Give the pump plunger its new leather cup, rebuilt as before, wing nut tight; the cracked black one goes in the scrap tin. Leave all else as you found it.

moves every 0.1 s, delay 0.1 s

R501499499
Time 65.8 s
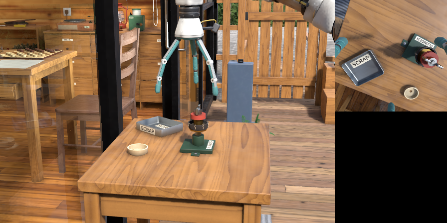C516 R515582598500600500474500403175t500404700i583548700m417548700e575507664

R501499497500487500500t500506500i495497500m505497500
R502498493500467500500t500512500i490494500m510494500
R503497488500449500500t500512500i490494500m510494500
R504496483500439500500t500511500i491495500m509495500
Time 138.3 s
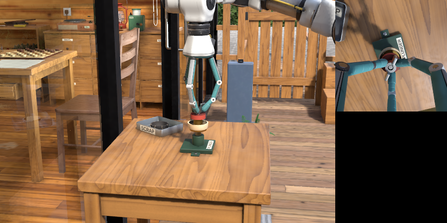C516 R520592574500600500544500410015t500486699i511507699m488508699e561514653

hold
hold
hold
hold
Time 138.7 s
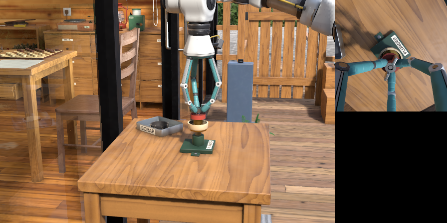C516 R520592574500600500520500402015t500486699i511507699m488508699e562512653

R501500498t500508497i490498496m511491495
R501500496t500503499i496499499m504497499
R501500494t500499500i501500500m499500500
R502499491t500499500i501501500m499501500
R502499488t500499500i501502500m498501500
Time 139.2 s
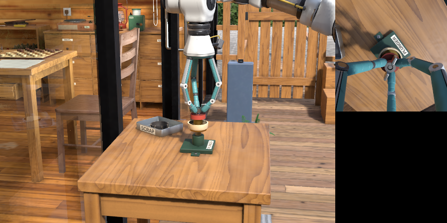C516 R520592574500600500519500402016t500484699i511507699m488508699e561512652

R503498487t500500499i502502500m498502500
R505498489t500499499i506504500m495503500
R509498491500499500500t500495499i511506500m491505500
R515498491500498500500t500491498i514507500m487507500
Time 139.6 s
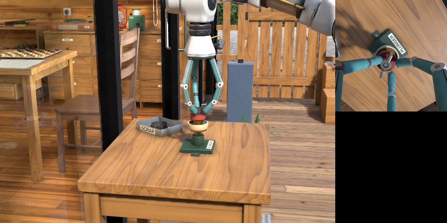C516 R521592571500600500519500402028t500474700i515509699m484510699e560511650

R521498488t500489498i512506500m488506500
R520499480500497500500t500491499
R515499472t500498500
R501499468500498500500t500503501
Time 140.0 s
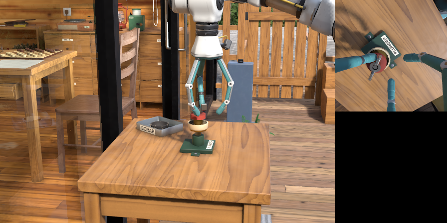C516 R526591568500600500521500402059t500461699i530517699m470517699e559510649

R487499470500498500500t500507501
R475499482500498500500t500508500
R469500496500498500500t500506500
R473500513500498500500t500504500
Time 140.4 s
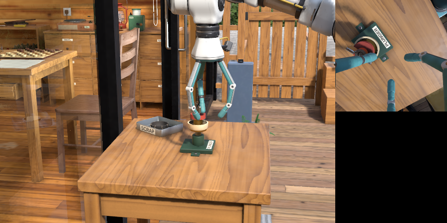C516 R524591559500600500523500403058t500464700i530517699m469518699e555510642

R483500526t500501500
R499500532500498500500t500499500
R515500530t500496500
R528500518500498500500t500495500e517498524
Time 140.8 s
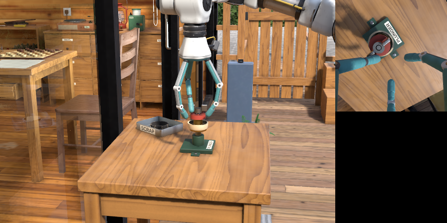C516 R517592565500600500525500403054t500470699i530517699m469518699e556512645

R534500503500498500500t500494501e512495514
R532499486500498500500
R523499473t500499500
R505499466500498500500
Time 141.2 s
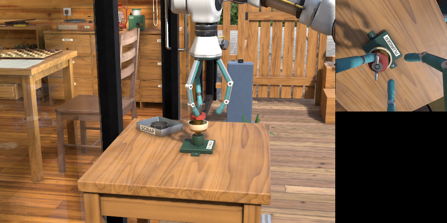C516 R526592569500600500527500404059t500462700i530517699m469518699e560511650

R490500467t500503499
R476500479500498500500t500505499
R469500493t500506499
R472499511500498500500t500504500
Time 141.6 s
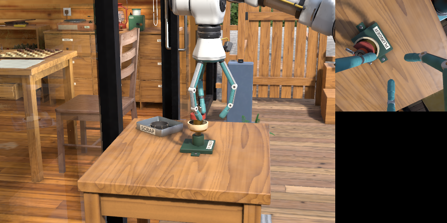C516 R525592560500600500529500404059t500463699i530517699m469518699e555510642

R480500524500498500500
R496500531500498500500
R512500531500498500500t500497501
R526500520500498500500t500495501
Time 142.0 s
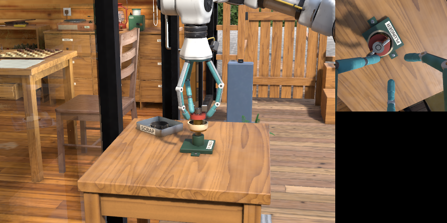C516 R518592565500600500531500405054t500469699i530517699m469518699e556512645

R534499507500498500500t500495501
R533499489t500497500
R525499475501498500500
R508500467
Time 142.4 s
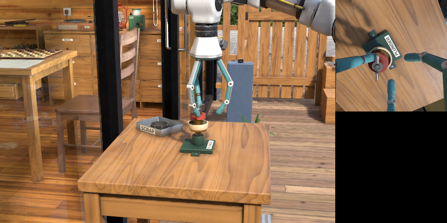C516 R526592569500600500533500406059t500462700i530517699m469518699e560512651

R492500466500498500500t500504499
R478499476t500505499
R470499490500498500500t500505499e492504489
R471499508500498500500t500503500e500505503
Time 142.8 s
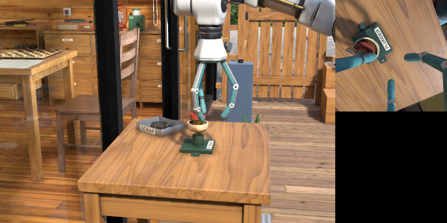C516 R526592560500600500535500406058t500463699i530517699m469518699e555511643

R478500522500498500500e507504514
R494500530500498500500
R509500531t500497501
R521500523500498500500t500496501
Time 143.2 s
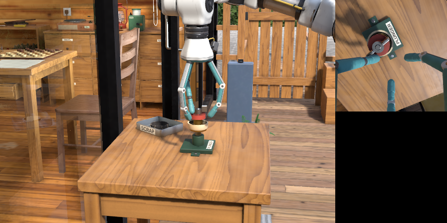C516 R519592563500600500536500407055t500469699i530517699m469518699e556512645

R526500512500498500500t500495501
R524499502500498500500
R518499496t500499500
hold
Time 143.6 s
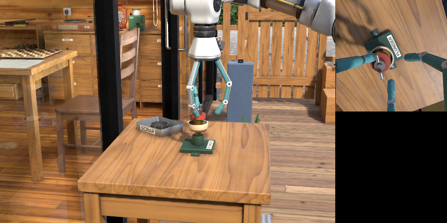C516 R525593570500600500539500408059t500462700i530517699m469518699e560512651

Rt500502500
Rt500503499
Rt500504499
Rt500504499
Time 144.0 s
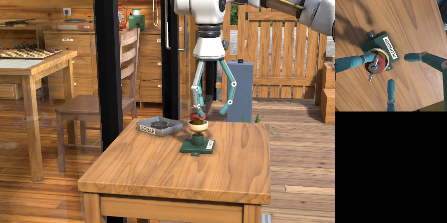C516 R527593570500600500539500408060t500461700i530517699m469518699e560512651

Rt500504500
Rt500504500
Rt500504500
Rt500504499
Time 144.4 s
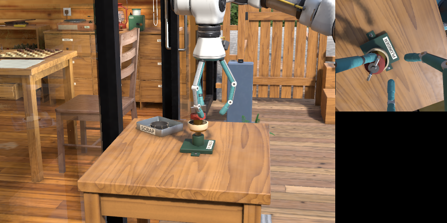C516 R527593570500600500539500408058t500463700i530517699m469518699e560512651

R501499498t500504499
hold
R503499497
R505499496
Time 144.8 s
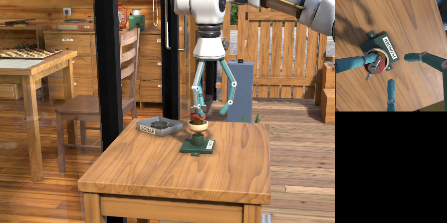C516 R527593570500600500539500408057t500465699i530517699m469518699e560512651

R508499491
R510499483
R506499476
R497499471
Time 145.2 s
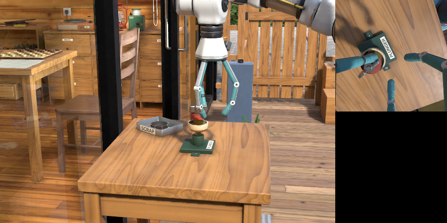C516 R529593568500600500539500408057t500465699i530517699m469518699e560512650

R486499474
R476500482
R471500495
R472500509
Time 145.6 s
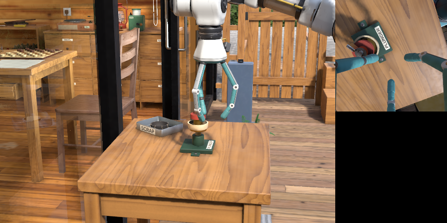C516 R526593560500600500539500408056t500467699i530517699m469518699e555511643

R479500520t500499501
R491499526t500497501
R500499525500504500500t500495501
R505499520500511500500t500494501
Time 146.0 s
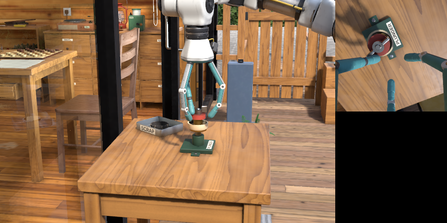C516 R518593564500600500539500408054t500470699i530517699m469518699e556513645

R507499514501519500500t500494501
R508499508501523500500t500495500e508493508
R508499503500525500500
R508500499500526500500t500497500
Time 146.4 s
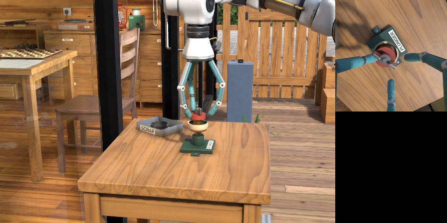C516 R520593570500600500524500403057t500465700i530517699m469518699e559512649

R506499497500527500500
R505499496500527499500
R504499496500527499500
R504500497500527499500
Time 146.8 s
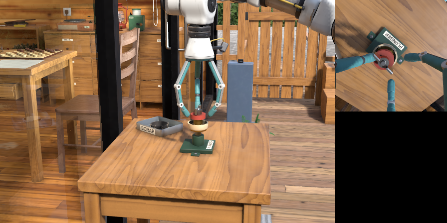C516 R520593570499600500496500400059t500463700i530517699m469518699e560510650

R504499497500523499500t500501500
R505499497500516499500
hold
hold
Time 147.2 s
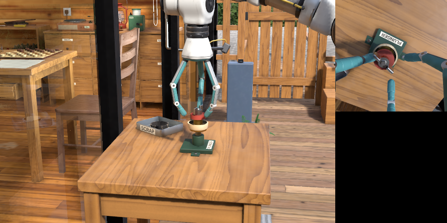C516 R519593570499600500474500404058t500463700i530517699m469518699e560509649

Rt500501500
hold
hold
R502499496t500494500i505503500m495503500
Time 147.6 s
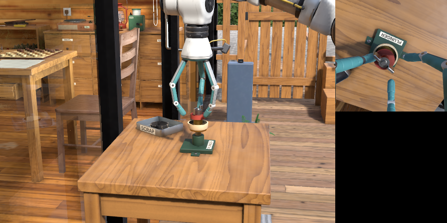C516 R518593571499600500470500405058t500464700i530517699m469518699e560509649

R496497497t500487500i510506500m490506500
R496490497t500480500i513508500m487507500
R497481498t500483499
R500466500t500494500
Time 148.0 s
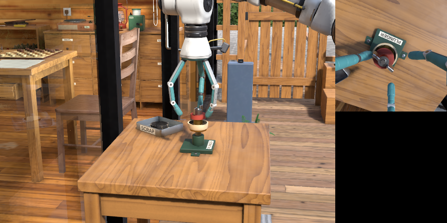C516 R518592570500600500469500405082t500450700i540523700m460523699e559509648

R506455501t500503500
R518450506t500505500
R530453510t500504500
R538465513
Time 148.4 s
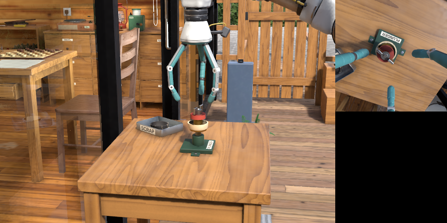C516 R519580571500600500468500405090t500447699i544526699m456525699e562504649

R539477514
R534487512e521493519
R526494509
R516497504
